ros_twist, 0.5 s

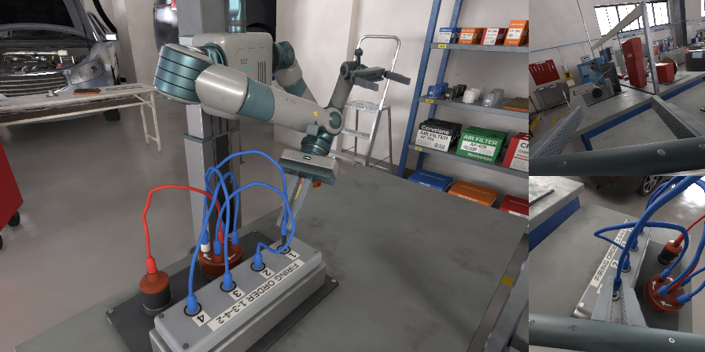R 597 -453 179, 9 -71 -70, -99 -13 0, 13. L 553 270 378, 85 -52 -7, -52 -85 -10, 128. Base. Camera 913 -937 573, -55 71 -44, 79 62 1

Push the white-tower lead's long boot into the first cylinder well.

right_twist: {linear: {x: 0.001, y: 0.001, z: -0.025}, angular: {x: 0.00, y: 0.00, z: 0.00}}
right_gripper: {position: 0.000}
left_twist: {linear: {x: 0.000, y: 0.000, z: 0.000}, angular: {x: 0.00, y: 0.00, z: 0.00}}
left_gripper: {position: 0.128}
cmd_vel: {linear: {x: 0.000, y: 0.000}, angular: {z: 0.000}}
